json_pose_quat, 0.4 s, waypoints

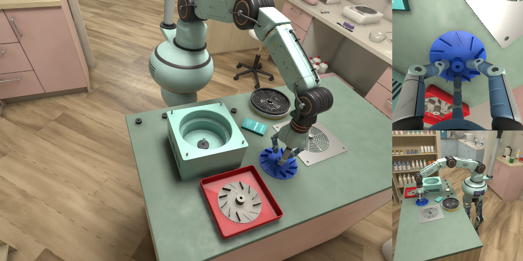R 92 -678 905, -1 0 -100, 25 -97 0, 38, tips 0 -26 146, 24 14 147, -23 13 146. Base. Camera -414 -1019 1560, 29 61 -74, 93 -35 7
{"arm": {"position": [0.092, -0.678, 0.905], "rotation": [0.001, -0.992, -0.127, 0.003], "gripper": 0.038, "thumb": [0.000, -0.026, 0.146], "index": [0.024, 0.014, 0.147], "middle": [-0.023, 0.013, 0.146]}, "base": [0.000, 0.000, 0.000]}

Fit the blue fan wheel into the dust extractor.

{"arm": {"position": [0.091, -0.680, 0.885], "rotation": [0.000, -0.992, -0.127, 0.003], "thumb": [0.000, -0.027, 0.146], "index": [0.024, 0.013, 0.147], "middle": [-0.023, 0.014, 0.146]}, "base": [0.000, 0.000, 0.001]}
